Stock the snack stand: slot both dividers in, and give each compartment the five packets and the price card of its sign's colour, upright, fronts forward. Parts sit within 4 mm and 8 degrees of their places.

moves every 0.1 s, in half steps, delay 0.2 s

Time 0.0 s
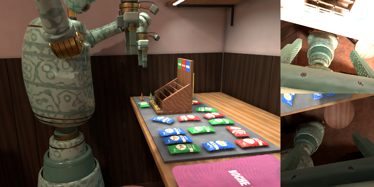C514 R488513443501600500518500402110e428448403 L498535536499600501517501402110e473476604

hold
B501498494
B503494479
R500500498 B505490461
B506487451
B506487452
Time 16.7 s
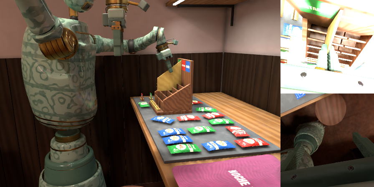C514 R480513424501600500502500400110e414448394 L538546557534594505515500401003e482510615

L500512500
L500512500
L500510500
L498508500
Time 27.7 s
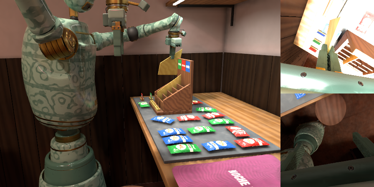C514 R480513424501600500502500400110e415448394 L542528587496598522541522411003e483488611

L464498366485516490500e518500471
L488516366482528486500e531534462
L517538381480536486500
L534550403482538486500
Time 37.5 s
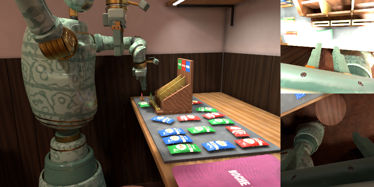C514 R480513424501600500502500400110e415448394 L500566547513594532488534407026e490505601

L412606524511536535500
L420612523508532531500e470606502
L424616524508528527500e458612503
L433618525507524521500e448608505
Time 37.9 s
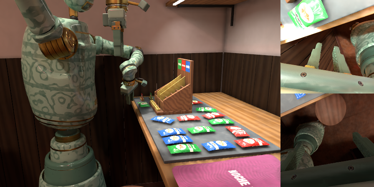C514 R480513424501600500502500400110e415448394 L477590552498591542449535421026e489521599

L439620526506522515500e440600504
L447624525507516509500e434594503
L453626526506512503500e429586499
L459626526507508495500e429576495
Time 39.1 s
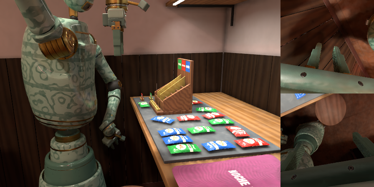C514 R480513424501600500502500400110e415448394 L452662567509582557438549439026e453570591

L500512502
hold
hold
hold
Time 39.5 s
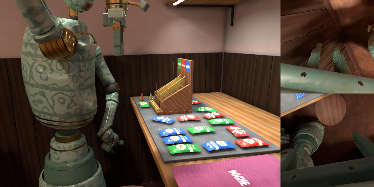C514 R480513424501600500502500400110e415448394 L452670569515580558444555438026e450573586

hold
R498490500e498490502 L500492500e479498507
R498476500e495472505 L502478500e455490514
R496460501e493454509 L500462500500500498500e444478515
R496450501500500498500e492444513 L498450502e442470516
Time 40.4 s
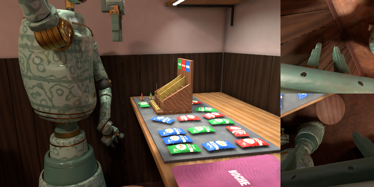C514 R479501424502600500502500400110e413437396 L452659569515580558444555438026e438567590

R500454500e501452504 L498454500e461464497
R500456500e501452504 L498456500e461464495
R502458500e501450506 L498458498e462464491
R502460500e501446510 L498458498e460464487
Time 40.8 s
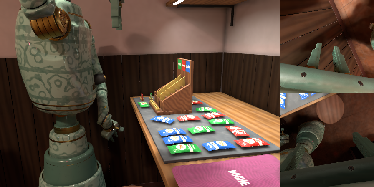C514 R479492424501600500502499400110e413427397 L452649569515580558445555438026e429559590

R500462500e501446510 L498462500500500500500e457464483
R500472500500500502500e504454503 L496472501e461468477
R500486500e506476499 L496486501e463484479
L498496500500500500500e474498487
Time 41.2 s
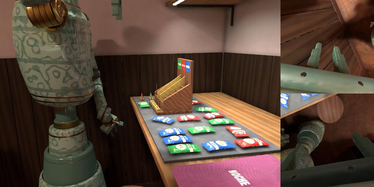C514 R480484424501600500502500400110e413416399 L452641569515580558445555438026e421552588

hold
hold
L500498500
hold
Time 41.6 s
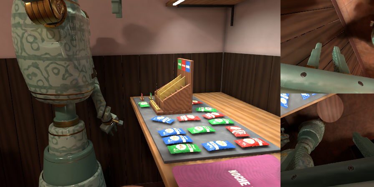C514 R480483424501600500502500400110e414413399 L452640569515580558445555438026e416550585

R500498500 B501500505
B502499515
B503497529
B504496542
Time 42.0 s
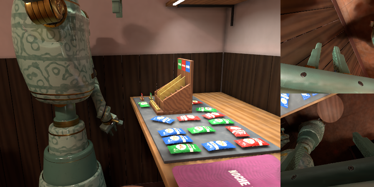C514 R481483425501600500503500400110e414413399 L451640569514580558445555437026e415550585

B506495553
B508494562
B509493570
B509493576
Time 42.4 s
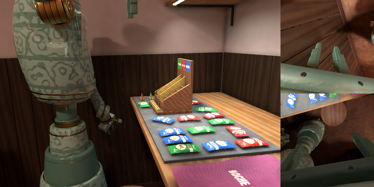C514 R491483432501600500514500401110e428413399 L446640573508580559452555432026e409550585

B509493578
B509493579
B510493579
B509493575
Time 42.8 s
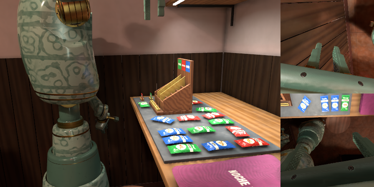C514 R509483450501600500534500406110e454413405 L436640578495580560468555423026e397550582

B508494568
B507495561
B506495552
B505496540
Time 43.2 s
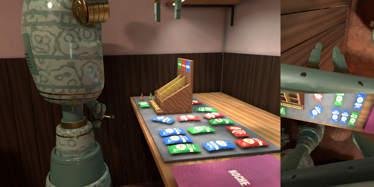C514 R524483475501600500556500417110e480413416 L423640582481580557487555418026e385550577

B503497526
B502499513
hold
hold
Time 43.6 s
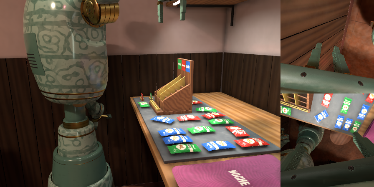C514 R529483487501600500564500423110e493413425 L417640582475580554495555417026e379550573

hold
hold
R501514496500492500460e519520487
R503532492500482502460e539542473
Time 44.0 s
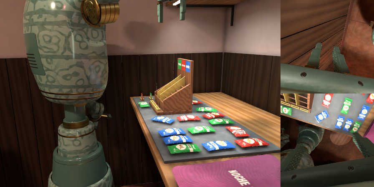C514 R529483487501600500564500423110e493413426 L417640582475580554496555417026e379550572

R508558485500464502463e554562463
R512582482502446500500
R514608480502426498500
R515622478502412498500
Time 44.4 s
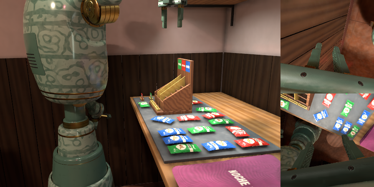C514 R530489485500600500574500432065e500420421 L417640582475580554496555417026e379550572

R515628478502404502500e557646460
R513630476501400506500e547652472
R509628473500402512500e532646482
R504622469498408516500
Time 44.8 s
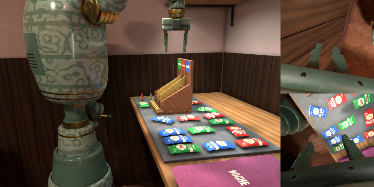C514 R534517480498600501600502495065e513445412 L417640582475580554496555417026e379550572

R502618467501410520500
R504612465503414522500
R505608463507414525500
R507610459512412529500
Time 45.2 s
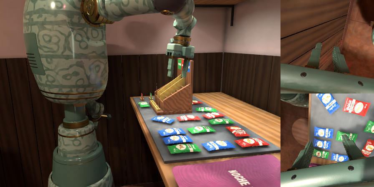C514 R535543474486599496581514557065e517474409 L417640582475580554496555417026e379549572

R508606457518410528500e478604513
R512600454524410527500e472598516
R511586458525422525500e474582520
R510572466525434521500e479568523
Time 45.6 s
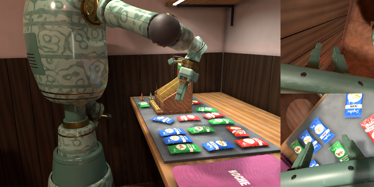C514 R536565466469595492527517595065e514496411 L417640582475580554496555417026e379550572

R507552477520450516500
R506532487513468508500
R503514496506484503500
hold
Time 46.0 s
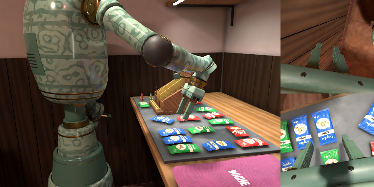C514 R538579460459591491482502598065e509511415 L417640582475580554496555417026e379550572

hold
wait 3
R500498498
hold
R500498500
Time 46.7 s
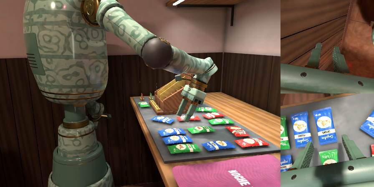C514 R538580459459591491478500598065e509513416 L417640582475580555496555417026e379550572

hold
hold
R502512500
R504528499
R504550499
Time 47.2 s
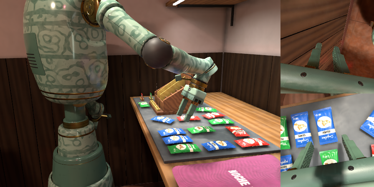C514 R538580459459591491478500598065e509512416 L417640582475580554496555417026e379550572

R504562499
R502556500
R500538502
R500520500
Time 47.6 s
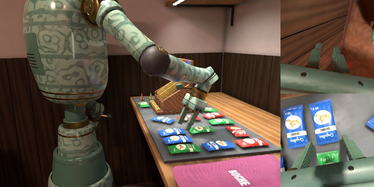C514 R539591459458590491479500598065e507519420 L417640582475580554496555417026e379550572

hold
hold
hold
R498500500500502500486
hold
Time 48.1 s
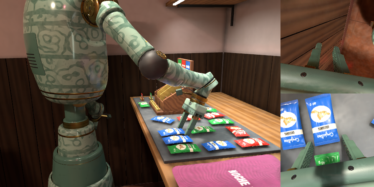C514 R539595459459591491478500598065e506522423 L417640582475580555496555417026e379550572

R500498500500500500500
hold
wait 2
R501486506499500494500
R504468514500500488500
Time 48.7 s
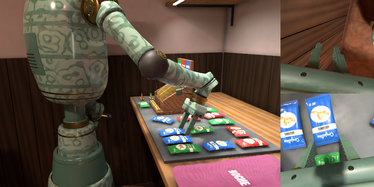C514 R539595459459591491479500598053e506522423 L417640582475580554496555417026e379550572

R509442535503498475500e499478474
R514422559504498467500e505476479
R517412581503498461500e515478494
R518406594504496457500e526484511
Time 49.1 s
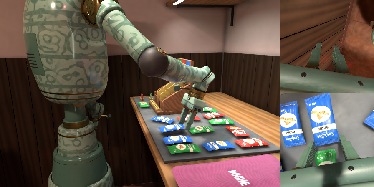C514 R540590461464593491479501598053e506519419 L417640582475580555496555417026e379550572

R520406604506494457500e532494528
R518410607508494457500e534504544
R519412611510496452500e534512558
R517414611512496450500e531520571
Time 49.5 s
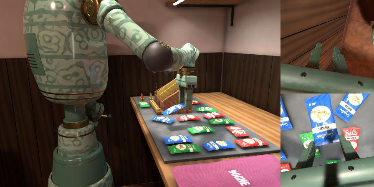C514 R544570481497600494476506597053e511516421 L417640582475580555496555417026e379550572

R513412613513498444500e529526581
R509410614514500440500e522530594
R505408614519504433500e510538604
R502408609523506428500
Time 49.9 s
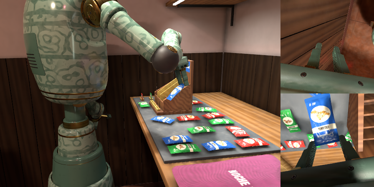C514 R547552504533594501476508597053e518519435 L417640582475580555496555417026e379550572

R498416595523508428500
R498432577522508437500
R498458547516504452500
R501478524510502466500
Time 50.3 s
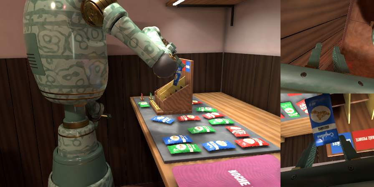C514 R548535524570570510482505598053e518526456 L417640582475580555496555417026e379550572

R503492508506500483500
hold
hold
hold
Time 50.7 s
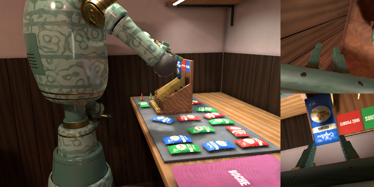C514 R548527533589543513486500599053e520526461 L417640582475580554496555417026e379550572

hold
hold
R498502500
hold
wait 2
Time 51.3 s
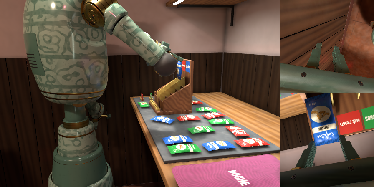C514 R548527533589543513485500599053e520525461 L417640582475580554496555417026e379550572

R510510501
R523522503
R535534504498500498500
R539540503
R529544502
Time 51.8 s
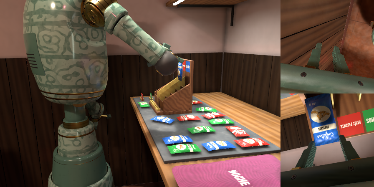C514 R550529534589543513485500599053e521524460 L417640582475580554496555417026e379550572

R516548502
R506550499
R502550500
R500544498e498502500
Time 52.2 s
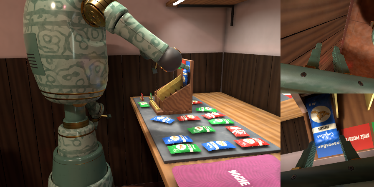C514 R557539534589543513485501599053e524521457 L417640582475580554496555417026e379550572

R498536500e500500502
R498520500
R498506500
hold
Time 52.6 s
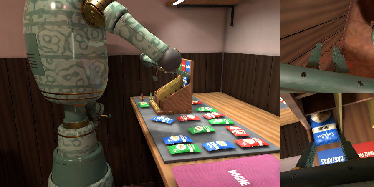C514 R557548534590543513485501599053e523521457 L417640582475580554496555417026e378550572

hold
R500502500498500502504
hold
hold
hold
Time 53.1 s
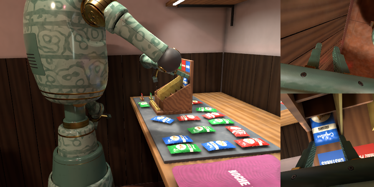C514 R557549534590543513485501599058e523521457 L417640582475580554496555417026e379550572

hold
hold
hold
R490490497
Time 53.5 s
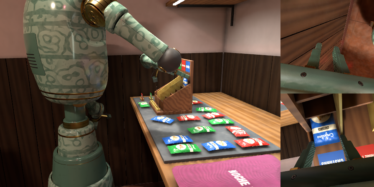C514 R557549534589543513485501599057e523521457 L417640582475580554496555417026e379550572

R477478495
R464466491
R455466482499502504500
R452486456493504511500
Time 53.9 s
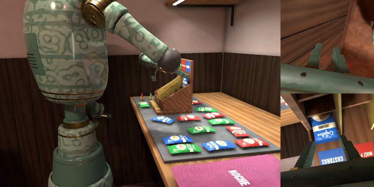C514 R555548534589543513485501599057e523522457 L417640582475580554496555417026e379550572

R454518429488506520500
R470556411490508528500
R483584401491508536500
R491600404495506539500
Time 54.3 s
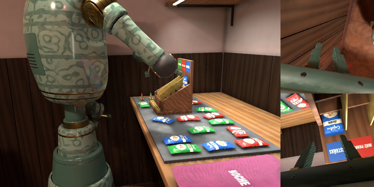C514 R546544528587548510486503599057e518526452 L417640582475580554496555417026e379550572

R492606410501506540500
R492604424505504536500
R490594439504504530500
R493572461503502522500
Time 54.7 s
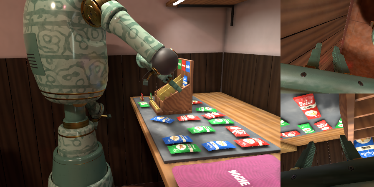C514 R543561508573569504490505599057e517519433 L417640582475580554496555417026e379550572

R495546480502500514500
R497522492
hold
hold
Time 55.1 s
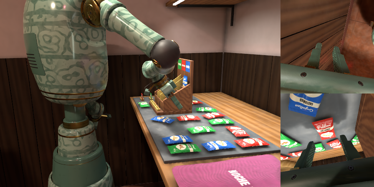C514 R542580497558581505492500600057e516514426 L417640582475580554496555417026e378550572

hold
R500500500
R500502500500500500517
R500512498
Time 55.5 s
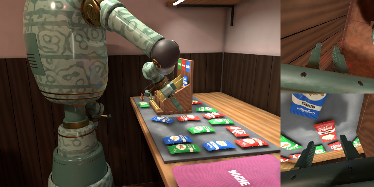C514 R541580497557582505491500600057e516514425 L417640582475580554496555417026e378550572

R500526498
R500546500
R500558500
R500554500e496518515
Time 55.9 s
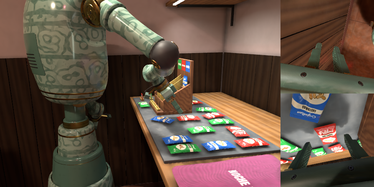C514 R542584496557582505491500600074e516515426 L417640582475580554496555417026e379550572

R500538498
R500518500
hold
hold
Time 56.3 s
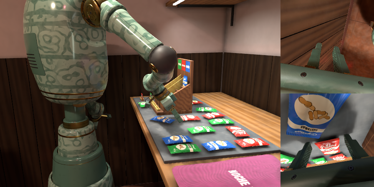C514 R542594496557582505491500600074e515518428 L417640582475580554496555417026e378550572

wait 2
R498498500500502500477
hold
R500500500
hold
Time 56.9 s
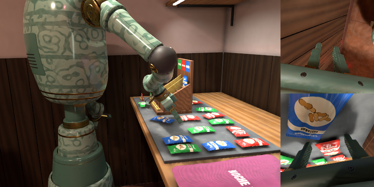C514 R542594496557582505492500600073e514519429 L417640582475580555496555417026e378550572

hold
hold
R500490500506506499500
R502476502514516500500
R503454508526534499500
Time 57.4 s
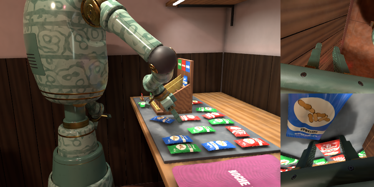C514 R542594496557582505492500600054e514519429 L417640582475580554496555417026e378550572

R504438516538550497500
R506424528550562493500
R505420536558568494500
R504414544562572494500
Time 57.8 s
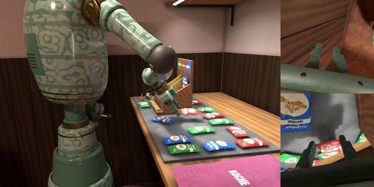C514 R542584499560580506519478596054e514518427 L417640582475580555496555417026e378550572

R500416548562570496500
R496414559562572496500
R489410566564572496500
R484408575564572496500
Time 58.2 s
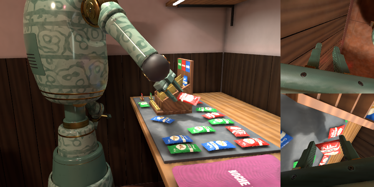C514 R543567508567574508557442557054e509525430 L417640582475580555496555417026e378550572

R480406579564572498500
R482410581564570498500
R488416580566568497500
R498424577570564495500e457504631
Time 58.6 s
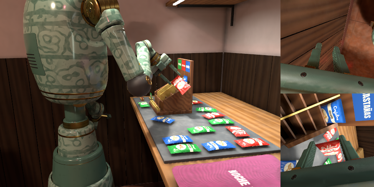C514 R540551521571570506570428501054e494544453 L417640582475580555496555417026e378550572

R507434572572560497500e475490604
R515442567576558496500e487484582
R520454560576554496500
R525466551574548496500
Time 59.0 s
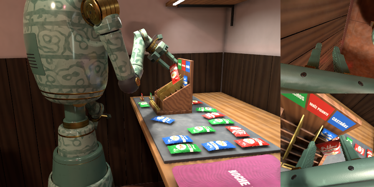C514 R539533539576565506550448431054e483546482 L417640582475580554496555417026e379550572

R527482539568542497500
R521496523550530499500
R514506512532520500500
hold
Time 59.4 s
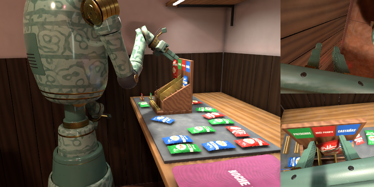C514 R544528549580559511520490403054e481544492 L417640582475580554496555417026e379550572

R502502502506502499500
hold
hold
R510510501498500498500
